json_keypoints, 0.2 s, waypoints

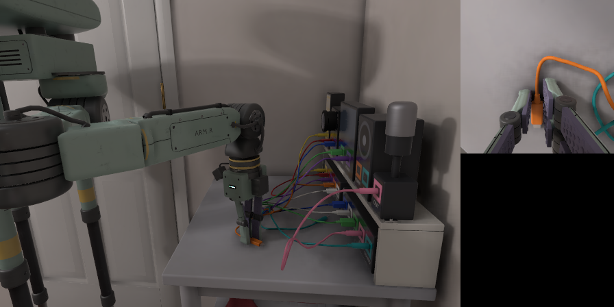R 609 -53 18, 3 -2 -100, 55 84 0, 12. Base. Camera 659 -620 350, -14 96 -26, 99 13 -4
{"arm": {"points": [605.9, -51.2, 138.2, 600.2, -66.4, 18.2, 617.7, -39.7, 18.2]}, "base": [0.0, 0.0, 0.000]}

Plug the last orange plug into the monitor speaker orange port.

{"arm": {"points": [617.8, -49.6, 165.1, 613.6, -62.8, 45.2, 628.0, -40.0, 45.2]}}
